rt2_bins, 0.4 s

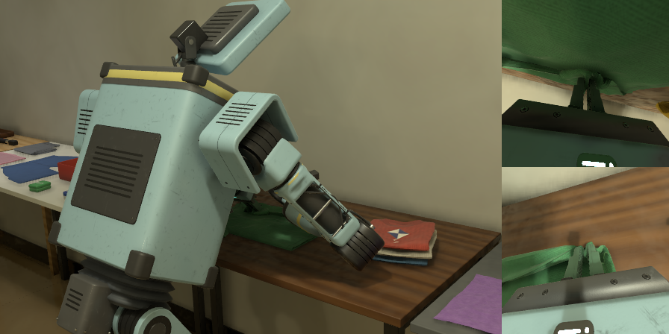R 496 -117 808, 79 0 -62, 0 -100 0, 13. L 463 108 808, 72 -2 -70, -4 100 -6, 8. Base. Camera -862 -1069 1408, 72 65 -26, 66 -75 -5

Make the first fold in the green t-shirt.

0 119 123 126 128 131 128 184 122 130 127 131 130 126 184 128 128 128
